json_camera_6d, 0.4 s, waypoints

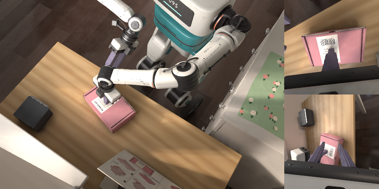R -144 -115 1334, -48 67 56, 58 -23 78, 51. L -160 30 1353, -11 39 91, 65 73 -23, 0. Base. Camera 1338, 2 -39 -92
{"right": {"position": [-0.144, -0.115, 1.334], "rotation": [-0.655, -0.702, 0.279, 0.582, -0.233, 0.779], "gripper": 0.051}, "left": {"position": [-0.160, 0.030, 1.353], "rotation": [0.755, -0.567, 0.329, 0.647, 0.725, -0.235], "gripper": 0.000}, "base": [0.000, 0.000, 0.000]}

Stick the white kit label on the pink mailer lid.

{"right": {"position": [-0.193, -0.183, 1.331], "rotation": [-0.650, -0.706, 0.281, 0.666, -0.351, 0.659], "gripper": 0.070}, "left": {"position": [-0.147, 0.014, 1.345], "rotation": [0.756, -0.570, 0.322, 0.647, 0.725, -0.237], "gripper": 0.000}, "base": [0.000, 0.000, 0.000]}
